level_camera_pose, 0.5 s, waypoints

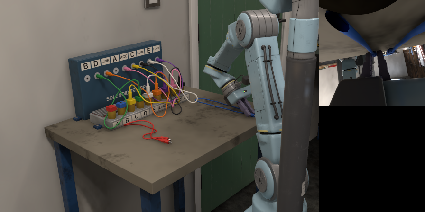R 281 490 1220, 48 70 -52, 73 0 68, 11. Camera 504, -2 34 94, 100 5 0
R570622555548570448573500568011

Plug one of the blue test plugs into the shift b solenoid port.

R570620555548570448574500568000
